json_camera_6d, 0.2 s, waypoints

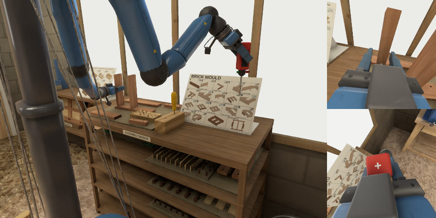R 334 -208 859, 72 65 23, 4 29 -96, 46. L -315 -154 1515, 53 -27 80, 85 14 -51, 50. Base. Camera 455, -3 -95 -30
{"right": {"position": [0.334, -0.208, 0.859], "rotation": [0.689, -0.700, -0.188, 0.038, 0.293, -0.955], "gripper": 0.046}, "left": {"position": [-0.315, -0.154, 1.515], "rotation": [-0.029, -0.952, -0.304, 0.848, 0.138, -0.512], "gripper": 0.050}, "base": [0.000, 0.000, 0.000]}

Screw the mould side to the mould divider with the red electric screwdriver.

{"right": {"position": [0.333, -0.209, 0.859], "rotation": [0.688, -0.700, -0.189, 0.038, 0.294, -0.955], "gripper": 0.037}, "left": {"position": [-0.310, -0.158, 1.523], "rotation": [-0.027, -0.953, -0.302, 0.848, 0.138, -0.512], "gripper": 0.050}, "base": [0.000, 0.000, 0.000]}
